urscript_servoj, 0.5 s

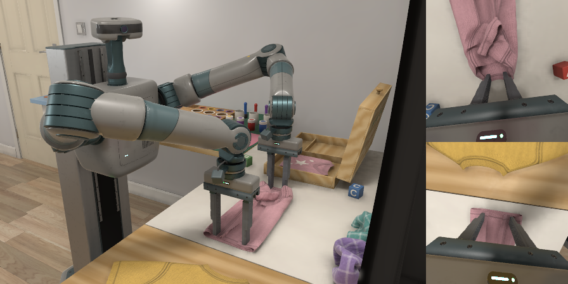R joints 117 34 -121 104 -71 71 -29, 595 -189 18, 0 1 -100, -100 0 0, 71. L joints 115 28 -117 103 -71 71 -23, 590 131 14, 0 0 -100, -100 -1 0, 36. Torso joints 466. Base. Camera 980 -897 549, -49 80 -33, 85 52 -1
servoj([2.0487, 0.5939, -2.1096, 1.8178, -1.2357, 1.2384, -0.5121]) # right
rq_move(113) # right
servoj([2.0065, 0.4908, -2.0490, 1.8064, -1.2454, 1.2401, -0.3956]) # left
rq_move(184) # left
set_torso([0.466])
set_base([0.000, 0.000, 0.0000])

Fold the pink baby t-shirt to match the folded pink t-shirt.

servoj([2.0610, 0.5867, -2.1003, 1.8130, -1.2199, 1.2517, -0.4937]) # right
servoj([2.0236, 0.4978, -2.0396, 1.8040, -1.2297, 1.2603, -0.4055]) # left
